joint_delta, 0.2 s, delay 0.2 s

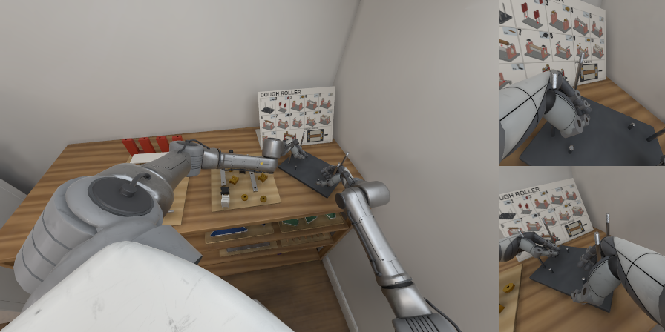R joints 34 9 -39 83 25 -46 64, 705 91 83, -2 71 -70, 100 2 -1, 49, tips 13 18 134, 25 82 135, 6 84 136, -11 84 132. L joints 41 44 -64 76 6 -26 128, 800 220 68, 36 -62 -69, -86 -51 1, 0, tips 16 -35 130, 25 -51 134, 6 -51 134, -11 -52 131. Torso joints 852. Base. Head 36 47. Camera 123 48 690, 55 40 -73, 59 -81 0

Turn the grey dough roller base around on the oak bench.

R466477473532358479619501t500500500i500500500m500500500r500500500 L511512482497517533481500t508462482i493521488m499512493r500501500 B500500500 E499500
